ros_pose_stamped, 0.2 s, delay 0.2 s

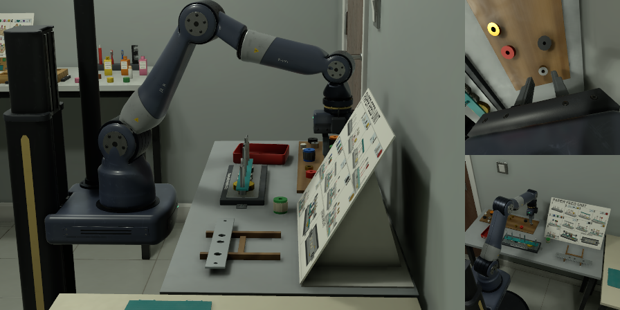R 588 -111 66, 0 0 -100, 100 0 0, 37. Base. Camera 464 -1880 570, -7 96 -27, 100 6 -2
pose: {position: {x: 0.5881, y: -0.1110, z: 0.0657}, orientation: {x: 0.709, y: 0.705, z: -0.002, w: 0.001}}
gripper: {position: 0.0372}
base: {forward: 0.0000, left: 0.0000, turn_left: 0.000}

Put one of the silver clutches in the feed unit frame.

pose: {position: {x: 0.5896, y: -0.1110, z: 0.0648}, orientation: {x: 0.709, y: 0.705, z: -0.001, w: 0.003}}
base: {forward: 0.0002, left: -0.0001, turn_left: 0.000}
